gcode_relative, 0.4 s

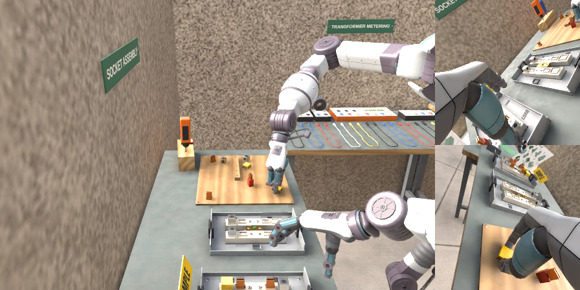R 585 -134 880, -1 -1 -100, 35 94 -1, 11, tips 22 36 154, 23 81 155, 8 55 93. L 557 345 971, 31 -4 -95, -84 45 -30, 119, tips 21 14 152, 30 -130 154, 6 -130 154. Base. Camera 698 1068 1592, 9 -91 -41, -100 -9 -1

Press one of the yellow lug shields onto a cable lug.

T1 G91 G1 X0.1 Y1.0 Z10.0 A0.0 B0.0 C0.5 S0.0
T1 M100 (thumb) 0.6 11.3 -3.3
T1 M100 (index) 1.7 -11.6 -2.4
T1 M100 (middle) 0.1 0.0 -5.5
